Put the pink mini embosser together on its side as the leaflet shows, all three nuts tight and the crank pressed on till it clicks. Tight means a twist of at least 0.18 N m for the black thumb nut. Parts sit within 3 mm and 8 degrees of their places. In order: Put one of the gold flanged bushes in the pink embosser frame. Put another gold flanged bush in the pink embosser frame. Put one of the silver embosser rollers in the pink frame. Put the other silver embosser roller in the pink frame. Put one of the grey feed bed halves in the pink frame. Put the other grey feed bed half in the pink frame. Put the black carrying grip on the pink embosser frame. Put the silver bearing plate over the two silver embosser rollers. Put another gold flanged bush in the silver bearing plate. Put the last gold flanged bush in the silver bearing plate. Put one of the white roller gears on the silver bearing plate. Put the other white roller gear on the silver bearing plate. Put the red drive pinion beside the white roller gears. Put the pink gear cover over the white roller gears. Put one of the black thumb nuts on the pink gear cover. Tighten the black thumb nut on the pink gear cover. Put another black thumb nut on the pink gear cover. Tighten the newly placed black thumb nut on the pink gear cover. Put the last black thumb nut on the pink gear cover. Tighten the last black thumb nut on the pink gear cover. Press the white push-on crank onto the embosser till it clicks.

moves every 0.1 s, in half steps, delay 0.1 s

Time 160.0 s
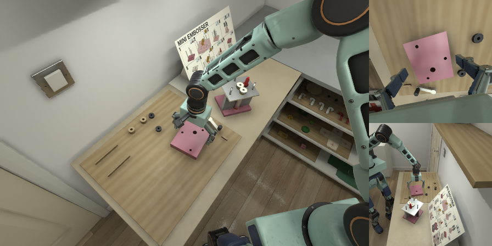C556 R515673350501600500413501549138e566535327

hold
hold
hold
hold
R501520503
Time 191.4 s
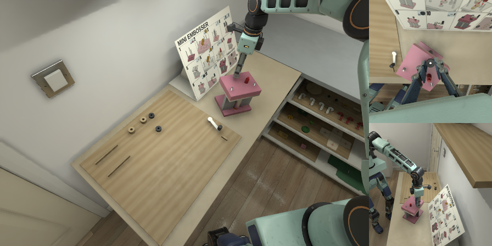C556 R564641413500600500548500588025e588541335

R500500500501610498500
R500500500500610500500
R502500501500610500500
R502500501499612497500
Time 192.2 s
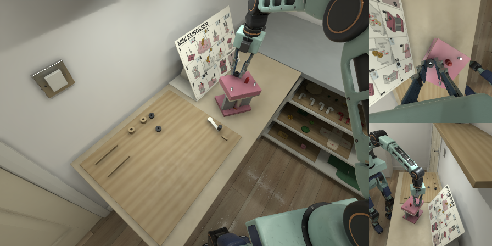C556 R564641413500600500583500444024e577539333

R503500499498610499500
R503500499498612499500e481504499
R503500499499610497500
R503500499501610498500
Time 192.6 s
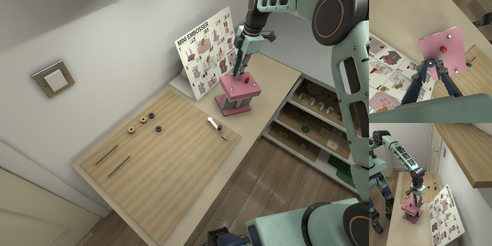C556 R564641413499600500513500401024e572540332

R503500499501612498500
R503500499499604497510
R503500499499564497509
hold
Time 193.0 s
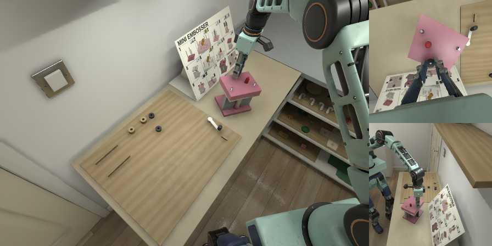C556 R564641413500600500437500423026e567541331

R498500499500502500500
R497500501500500500500
hold
hold
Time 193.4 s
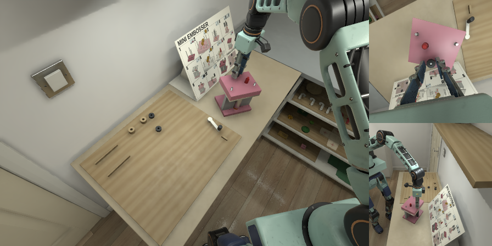C556 R564641413500600500430500429033e566541331

hold
R498502499500484500500
R496504499500464500500
R497502501500434500500
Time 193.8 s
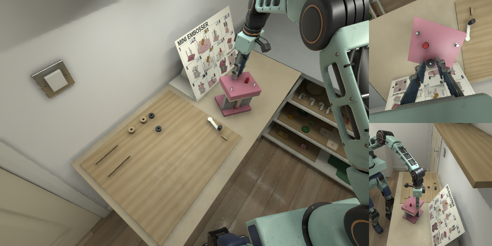C556 R564642413500600500436500423033e566541331

R499500502500406500500
R502498501500396500500
R500500500499392502500
R500500500499394502500
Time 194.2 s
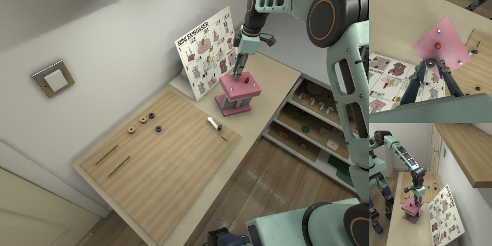C556 R564642413501600500500500400033e570540332

R500500500499392502500
R500500500500394500500
R500500500500394500500
R500500500499394502500
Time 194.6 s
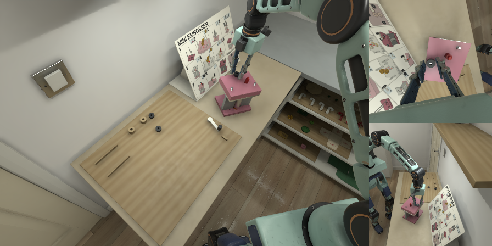C556 R564642413500600500572500431033e575540333

R500500500499392502500
R500500500500392500500
R498500499500394500500
R500500500500392500500
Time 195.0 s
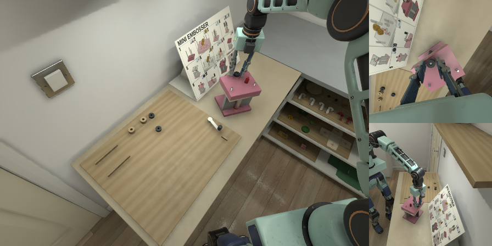C556 R563642413500600500600500505033e580540333

R500502500499392502500e533508505
R500500500499394502500
R500500500500394500500
R500500500500392500500
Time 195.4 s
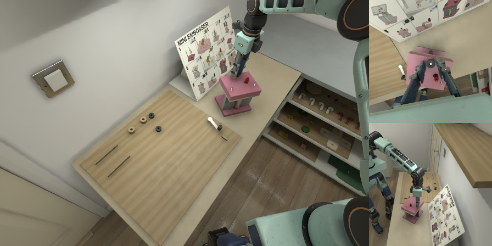C556 R564642413500600500565500576033e587541335

R500500500500392500500
R502500501500392500500
R498500499500392500500
R500500500500394500500
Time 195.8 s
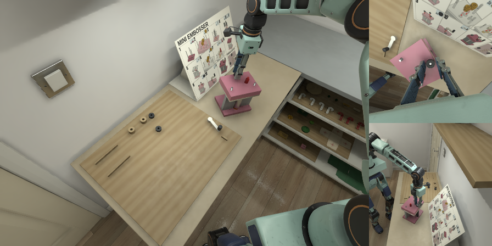C556 R564642413500600500489500599033e591543335

R500500500500392500500
R500500500499394502500
R500500500499402502500
R500500500500438500500
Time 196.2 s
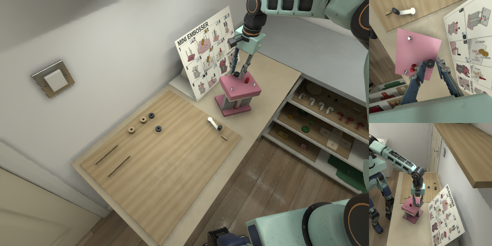C556 R564642413500600500421500561033e595545336

R500500500500478500500
hold
R502500501500500500467
hold
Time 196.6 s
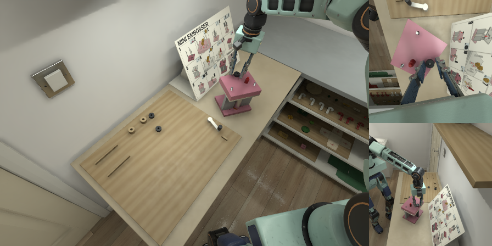C556 R564642413500600500411500545033e597546337

hold
hold
R497500501
hold
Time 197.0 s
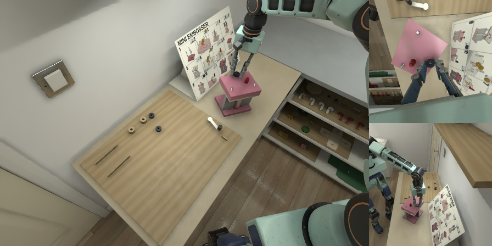C556 R564642413500600500411501545025e597546337

hold
hold
R497500501502548501500
R497500501502594501500e488490497
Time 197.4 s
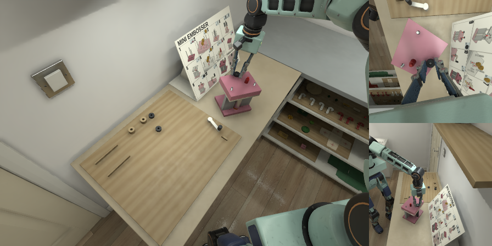C556 R564642413500600500413500549025e597546337

R497500501500608500500
R497500501500610500500
R497500501500610500500
R497500501500612500500
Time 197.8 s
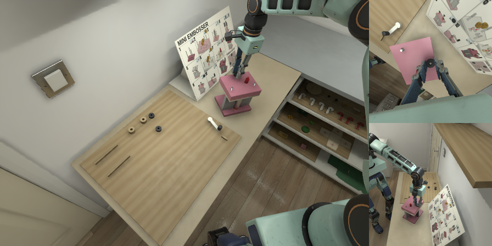C556 R564642413500600500476500597025e593543336

R497500501500612500500
R497500501501612498500
R497500501501610498500
R497500501500608500500
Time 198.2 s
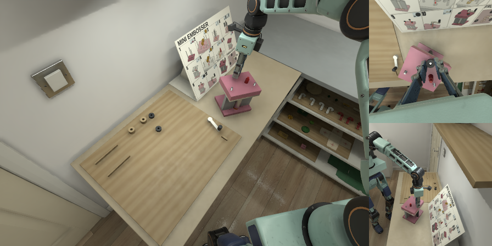C556 R564642413500600500557499582024e588541335

R500500500500610500500
R498500499500610500500e482498498
R498500499500610500500
R498500499500612500500
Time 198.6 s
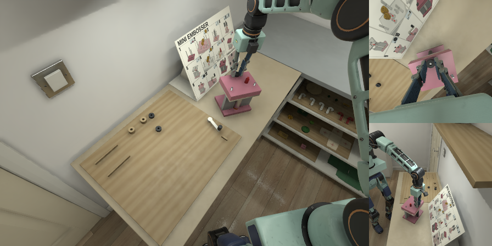C556 R564642413500600500599500514024e583540334

R498500499500610500500
R498500499500610500500
R498500499500610500500
R497500498500610500500
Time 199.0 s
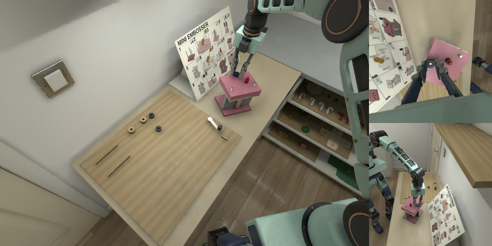C556 R564642413500600500576500435024e578540333

R497500498500610500500
R497500498500610500500
R497500501501610498500
R497500501501610498500
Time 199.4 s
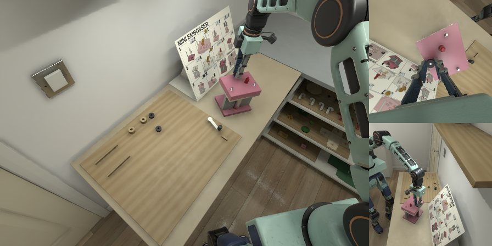C556 R564642413500600500503500400024e572540332

R497500501500610500500
R497500501500602500510
R497500501500564500509
R500500500500522500500
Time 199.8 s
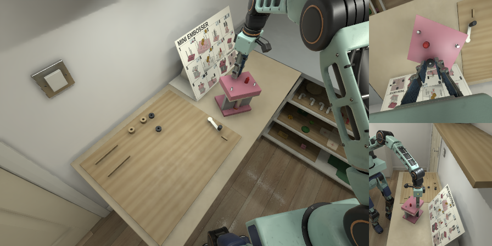C556 R563642413500600500433500426031e566541331

hold
hold
hold
R500500500498454499500
R500500500500406500500
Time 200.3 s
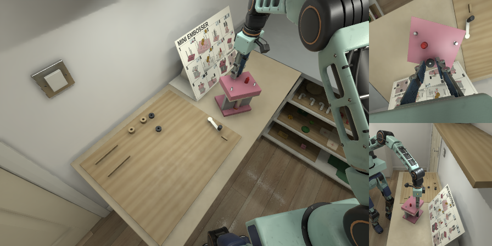C556 R563642413500600500430500429033e566541331

R502500501500390500500
R502500501500390500500
R500500500500390500500
R500500500499390502500
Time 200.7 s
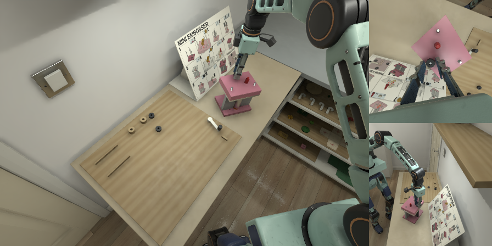C556 R564642413500600500498500400033e570541332

R501500498499388502500
R500500500500388500500
R498500499500390500500e531498504
R498500499500390500500
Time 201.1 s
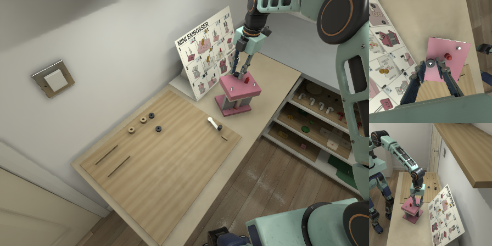C556 R564642413500600500573500431033e576540332

R502500501499390502500
R500500500499388502500
R500500500500390500500
R500500500500390500500
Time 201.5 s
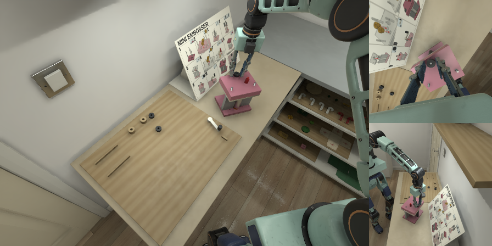C556 R564642413500600500600500509033e582540334

R500500500500390500500
R500500500500392500500
R500500500500392500500
R500500500500390500500
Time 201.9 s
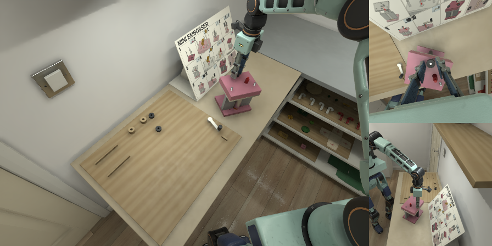C556 R564642413500600500560500580033e587541334

R500500500500390500500
R498500499499390502500
R500500500500390500500
R501500503500390500500
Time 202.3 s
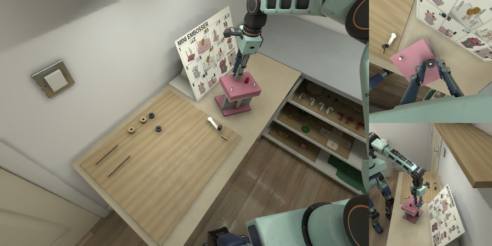C556 R563642413500600500481500598033e592543335

R500500500500390500500
R500502500500398500500
R500500500500438500500
R500500500500478500500
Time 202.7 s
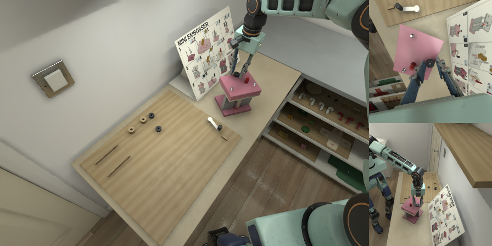C556 R564642413500600500416500554033e596545336

hold
R500500500500502500467
hold
hold
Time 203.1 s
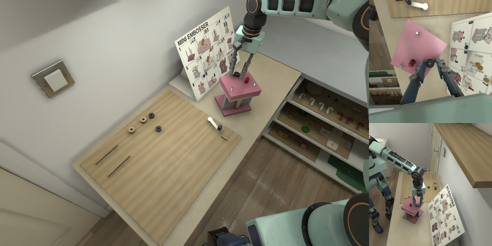C556 R564642413500600500411500545032e597546336

hold
hold
hold
hold
